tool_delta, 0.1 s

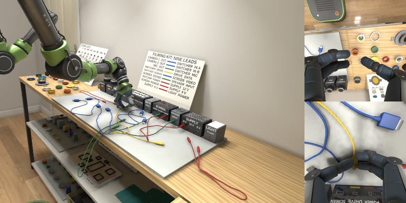R -119 430 1078, 0 100 0, -79 1 61, 3, tips 0 -11 127, 12 8 131, -12 10 132. L -592 217 1283, 0 100 0, -55 0 83, 20, tips 0 19 130, 12 -18 131, -12 -18 131. Base. Camera 447, 2 33 95, 100 -7 0

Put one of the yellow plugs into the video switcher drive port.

R501500503500500500506t500496500i500503500m500503500 L500500500500500500501t500500499i500500500m500500500 B500500500
